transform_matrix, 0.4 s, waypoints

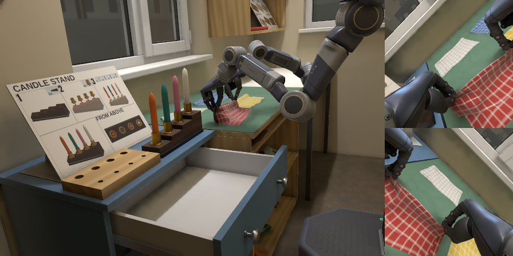R 567 -70 824, 0 0 -100, 100 10 0, 0, tips 12 36 123, 23 45 124, 7 47 124, -10 43 56, -22 42 51. L 578 130 824, 0 0 -100, -98 21 0, 0, tips 17 -39 123, 25 -51 126, 5 -47 123, -10 -43 56, -22 -42 51. Base. Camera 101 1282 1121, 43 -85 -29, -90 -43 -8
right matrix: -0.096 0.995 0.003 0.567 0.995 0.096 0.004 -0.070 0.003 0.003 -1.000 0.824; gripper: 0.000; thumb: 0.012 0.036 0.123; index: 0.023 0.045 0.124; middle: 0.007 0.047 0.124; ring: -0.010 0.043 0.056; little: -0.022 0.042 0.051
left matrix: -0.211 -0.978 -0.001 0.578 -0.978 0.211 -0.003 0.130 0.003 0.000 -1.000 0.824; gripper: 0.000; thumb: 0.017 -0.039 0.123; index: 0.025 -0.051 0.126; middle: 0.005 -0.047 0.123; ring: -0.010 -0.043 0.056; little: -0.022 -0.042 0.051
base: 0.000 0.000 0.000

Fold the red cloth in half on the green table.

right matrix: -0.096 0.995 0.007 0.597 0.995 0.096 0.002 -0.074 0.001 0.007 -1.000 0.801; thumb: 0.018 0.065 0.110; index: 0.018 0.033 0.118; middle: 0.004 0.035 0.117; ring: -0.010 0.044 0.056; little: -0.021 0.041 0.051
left matrix: -0.210 -0.978 0.004 0.608 -0.978 0.210 -0.002 0.130 0.001 -0.005 -1.000 0.802; thumb: 0.019 -0.067 0.110; index: 0.018 -0.033 0.118; middle: 0.005 -0.037 0.118; ring: -0.010 -0.043 0.055; little: -0.021 -0.042 0.051
